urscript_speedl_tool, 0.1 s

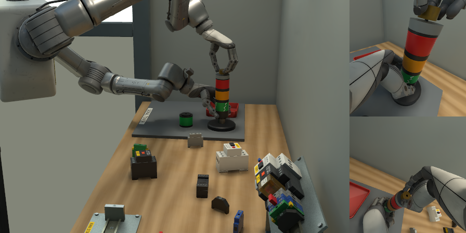R 169 424 1797, 0 100 0, 95 0 -32, 20, tips 16 32 133, 25 67 135, 6 69 135, -11 63 132. L 168 589 1794, 50 72 -49, -70 0 -71, 41, tips 14 -23 134, 25 -79 135, 7 -81 135, -11 -74 131. Base. Camera 656, 0 32 95, 100 1 0

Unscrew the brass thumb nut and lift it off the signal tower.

speedl(in_tool([-0.004, 0.000, 0.003, -0.02, 0.00, -1.91]), a=5) # right
rq_move(243) # right
set_thumb([0.000, 0.000, 0.000]) # right
set_index([0.000, 0.000, 0.000]) # right
set_middle([0.000, 0.000, 0.000]) # right
set_ring([0.000, 0.000, 0.000]) # right
speedl(in_tool([0.000, 0.000, 0.000, 0.00, 0.00, 0.00]), a=5) # left
rq_move(191) # left
set_thumb([0.000, 0.000, 0.000]) # left
set_index([0.000, 0.000, 0.000]) # left
set_middle([0.000, 0.000, 0.000]) # left
set_ring([0.000, 0.000, 0.000]) # left
set_base([0.000, 0.000, 0.00])
